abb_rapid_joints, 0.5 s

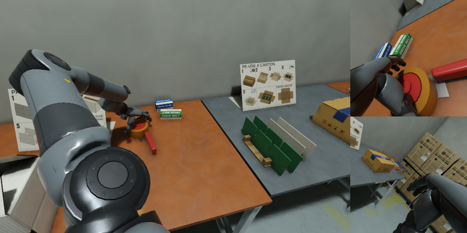R joints 34 80 -32 135 30 -67 69, 583 -220 1110, 41 -3 -91, 91 2 41, 88, tips 17 -6 124, 28 99 125, 6 99 125, -17 100 121. L joints 74 117 -122 80 165 -26 -60, 315 726 866, 0 -1 -100, -97 -23 1, 96, tips 16 31 110, 31 -124 111, 6 -126 112, -20 -125 109. Torso joints 648. Base. Head 55 36. Camera 101 71 1418, 46 66 -59, 82 -57 0
T_ROB_R: MoveAbsJ [34.2,80.1,-31.8,135.4,30.3,-67.1,68.8], vmax, fine, tool0;
T_ROB_R: g_MoveTo 88.2;
T_ROB_R: Set_thumb [16.9,-5.7,123.8];
T_ROB_R: Set_index [28.4,99.2,124.9];
T_ROB_R: Set_middle [5.6,98.8,125.0];
T_ROB_R: Set_ring [-17.3,99.6,121.0];
T_ROB_L: MoveAbsJ [73.6,117.4,-122.2,79.8,164.9,-25.7,-60.3], vmax, fine, tool0;
T_ROB_L: g_MoveTo 96.0;
T_ROB_L: Set_thumb [16.5,31.1,110.2];
T_ROB_L: Set_index [31.1,-124.1,111.2];
T_ROB_L: Set_middle [5.6,-126.0,112.4];
T_ROB_L: Set_ring [-19.9,-124.9,108.8];
Set_torso [648.3];
Set_base [0.0,0.0,0.0];
Set_head [54.9,36.3];

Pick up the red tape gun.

T_ROB_R: MoveAbsJ [35.1,80.3,-31.4,135.3,31.5,-67.5,68.4], vmax, fine, tool0;
T_ROB_R: g_MoveTo 88.3;
T_ROB_R: Set_thumb [16.8,-5.7,123.8];
T_ROB_R: Set_index [28.8,99.3,124.9];
T_ROB_R: Set_middle [5.6,98.9,125.0];
T_ROB_R: Set_ring [-17.6,99.6,121.0];
T_ROB_L: MoveAbsJ [71.6,118.1,-119.5,80.6,163.4,-25.9,-58.8], vmax, fine, tool0;
T_ROB_L: Set_thumb [16.6,31.0,110.3];
T_ROB_L: Set_index [31.4,-124.1,111.2];
T_ROB_L: Set_middle [5.6,-126.4,112.1];
T_ROB_L: Set_ring [-19.5,-124.7,109.3];
Set_torso [631.7];
